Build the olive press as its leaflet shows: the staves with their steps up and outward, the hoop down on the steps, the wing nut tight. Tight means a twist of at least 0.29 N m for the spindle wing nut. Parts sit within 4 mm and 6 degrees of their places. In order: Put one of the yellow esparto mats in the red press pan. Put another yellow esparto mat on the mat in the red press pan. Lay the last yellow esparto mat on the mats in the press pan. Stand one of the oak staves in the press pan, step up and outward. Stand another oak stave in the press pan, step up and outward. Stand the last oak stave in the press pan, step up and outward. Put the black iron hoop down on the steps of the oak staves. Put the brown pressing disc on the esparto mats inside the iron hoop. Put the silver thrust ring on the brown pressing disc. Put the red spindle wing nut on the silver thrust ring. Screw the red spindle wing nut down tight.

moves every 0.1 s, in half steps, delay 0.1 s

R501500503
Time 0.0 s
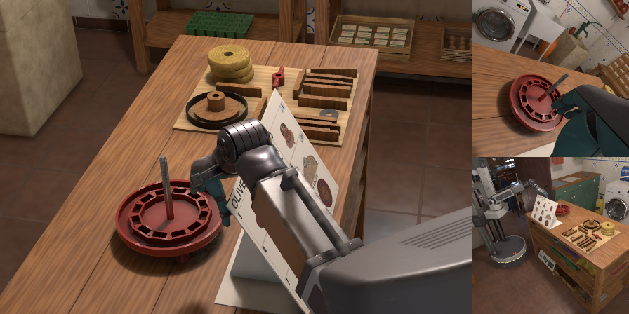C535 R479727534500600500450500587093t515490622i521603619m504605623r487605619l472601598e508686492

R493500501
R482498501
R471496501
R465496500
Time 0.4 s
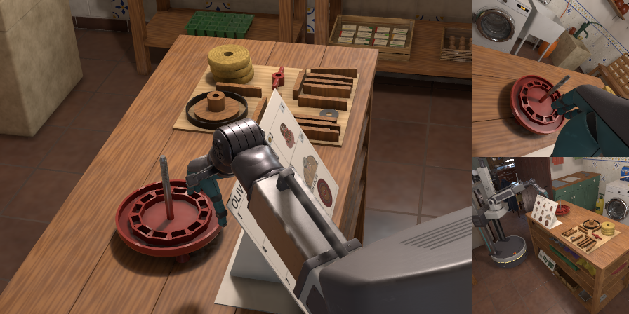C535 R476726534500600500450500587093t515490622i521603619m504605623r487605619l472601598e505685492

R466496498
R472498499
R484498502
hold
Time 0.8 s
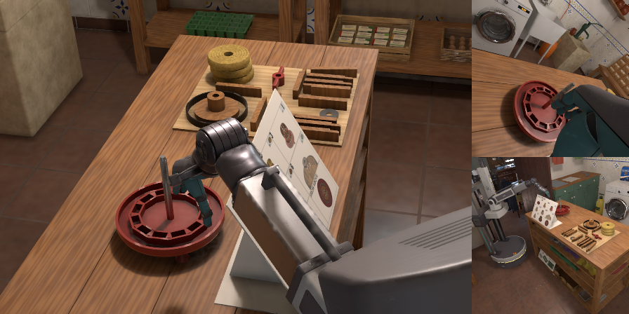C535 R470726534500600500450500587093t515490622i521603619m504605623r487605619l472601598e500685492

R499500502
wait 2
R502496501
R502486501e500486500
R501472503e502470501
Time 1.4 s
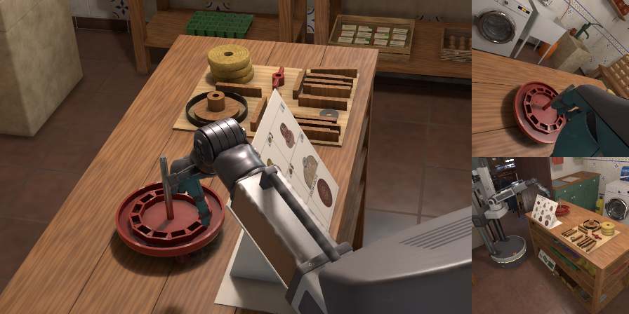C535 R469725534500600500450500587093t515490622i521603619m504605623r487605619l472601598e500683492

R501458503e500458500
R502450501e500452500
R500448500e500450500
R499452502e499452502
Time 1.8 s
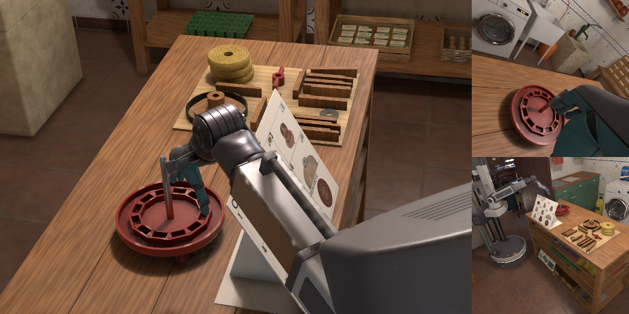C535 R470716534500600500450500587093t515490622i521603619m504605623r487605619l472601598e500673492

R501454503e499454502
R501456503e500454500
R501456503e499456502
R501454503e500454500
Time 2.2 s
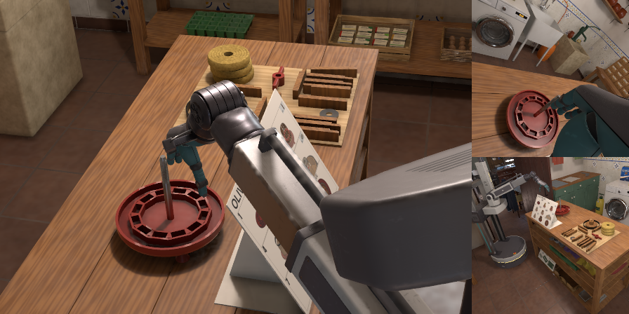C535 R469706534500600500450500587093t515490622i521603619m504605623r487605619l472601598e499664492

R501460503e500460500
R502468501e500468500
R500466500e500464500
R499464502e498462499
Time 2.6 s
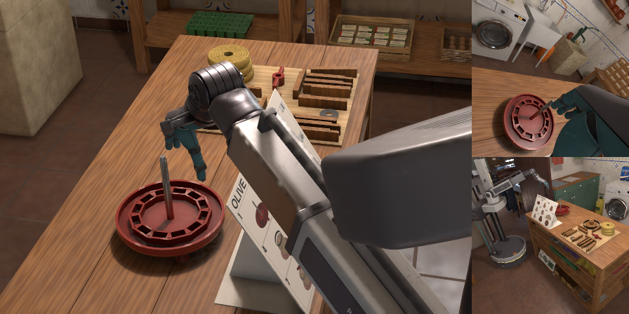C535 R470698534500600500450500587093t515490622i521603619m504605623r487605619l472601598e500655492

R501474503e500472500
hold
hold
hold
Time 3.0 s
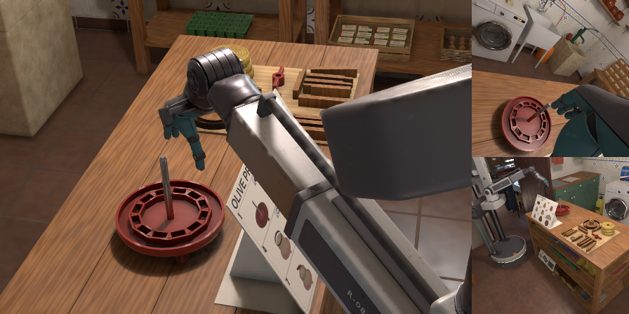C535 R469693534500600500450500587093t515490622i521603619m504605623r487605619l472601598e500652492

hold
hold
E498502
E482514
E452536
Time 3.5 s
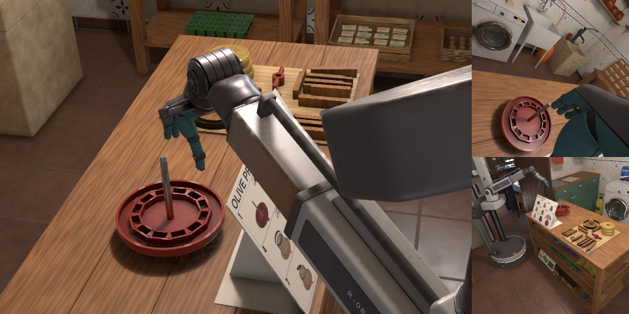C535 R469693534500600500450500587093t515490622i521603619m504605623r487605619l472601598e500652492

E418561
E393581
E384587
E395579
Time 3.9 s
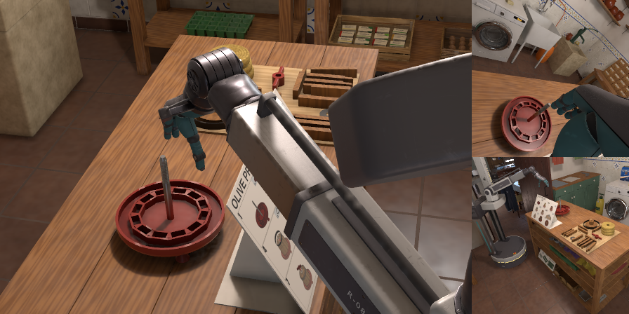C535 R469693534500600500450500587093t515490622i521603619m504605623r487605619l472601598e500652492

E423558
hold
hold
hold
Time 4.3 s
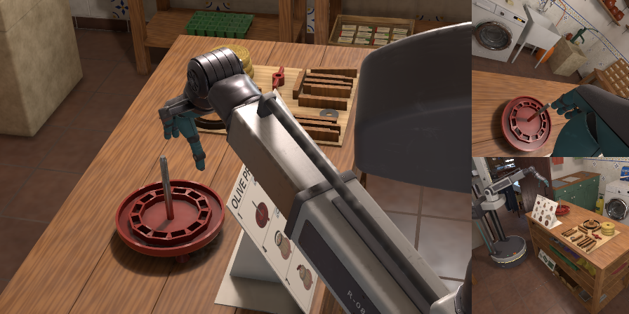C535 R469693534500600500450500587093t515490622i521603619m504605623r487605619l472601598e500652492

hold
hold
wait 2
E509495
E533481
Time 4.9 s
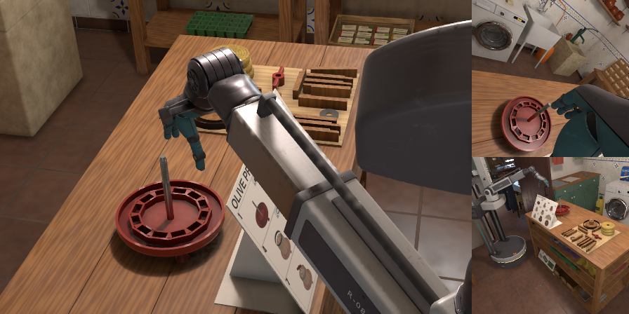C535 R469693534500600500450500587093t515490622i521603619m504605623r487605619l472601598e500652492

E565463
E593447
E605441
E595447
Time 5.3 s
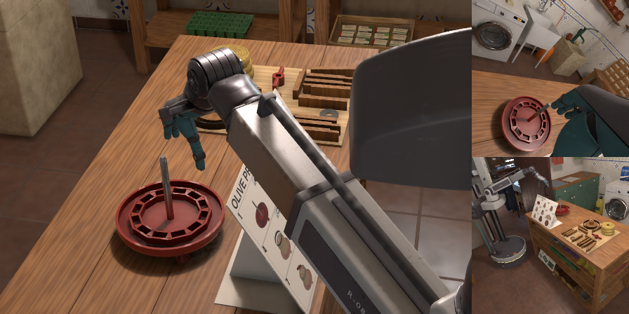C535 R469693534500600500450500587093t515490622i521603619m504605623r487605619l472601598e500652492

E565463
hold
hold
hold
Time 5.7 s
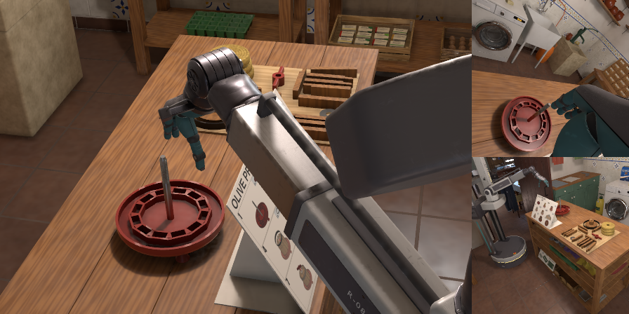C535 R469693534500600500450500587093t515490622i521603619m504605623r487605619l472601598e500652492

hold
hold
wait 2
B501498501
B502494503
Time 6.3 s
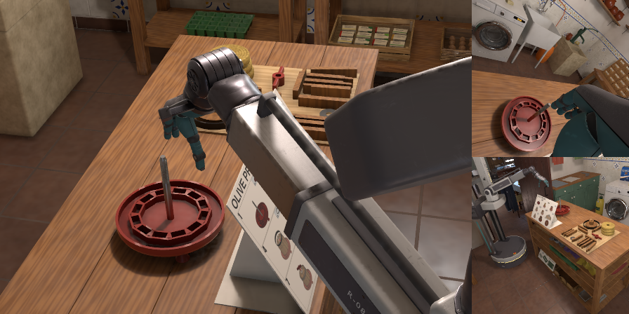C535 R469693534500600500450500587093t515490622i521603619m504605623r487605619l472601598e500652492

B503489505
B504484508
B506479511
B508474513
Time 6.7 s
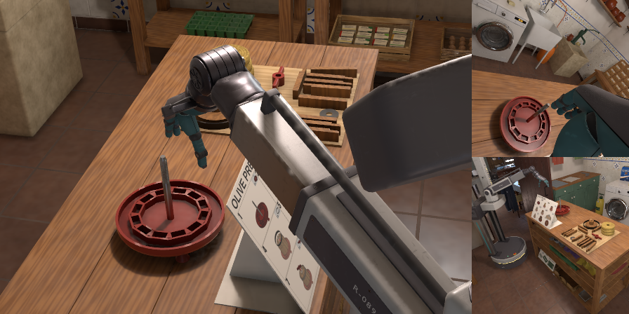C535 R471693536500600500448500585093t515490622i521603619m504605623r487605619l472601598e502652495

B509469515
B511464518
B512459520
B513455522
